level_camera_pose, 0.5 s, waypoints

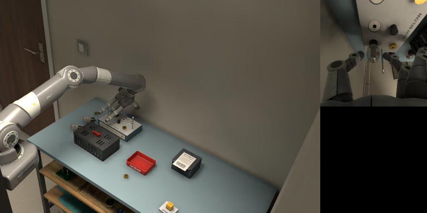R -150 1163 1574, -41 86 29, -59 -1 -81, 52, tips 0 -39 176, 30 122 160, 0 36 178, -30 125 157. Base. Camera 1272, 5 58 81, 100 -9 0
R463791644459586529441499419052t500500500i500500500m500500500r500500500 B500500500

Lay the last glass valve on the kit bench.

R462793644459586529441500419051i500504496
